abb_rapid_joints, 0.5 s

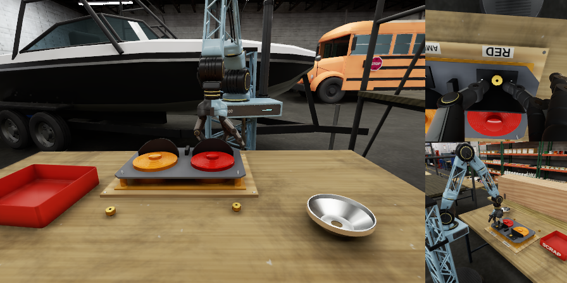R joints 33 20 10 135 -8 26 -98, 473 -178 73, 1 0 -100, 12 99 0, 27, tips 0 -27 176, 30 112 167, 0 24 177, -30 113 166. Torso joints 528. Base. Camera 1264 -262 341, -95 10 -31, 11 99 -1
MoveAbsJ [32.5,20.0,10.3,134.6,-8.2,25.6,-98.4], vmax, fine, tool0;
g_MoveTo 27.0;
Set_thumb [0.0,-26.6,175.6];
Set_index [30.3,112.4,166.6];
Set_middle [0.0,23.8,177.4];
Set_ring [-30.3,113.4,165.6];
Set_torso [527.9];
Set_base [0.0,0.0,0.0];

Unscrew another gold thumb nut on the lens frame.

MoveAbsJ [34.3,19.3,10.4,135.8,-8.1,25.0,-100.1], vmax, fine, tool0;
g_MoveTo 28.2;
Set_thumb [0.0,-27.1,175.6];
Set_index [30.3,124.8,157.1];
Set_middle [0.0,24.4,177.4];
Set_ring [-30.3,124.1,156.9];
Set_base [-0.1,0.0,0.0];
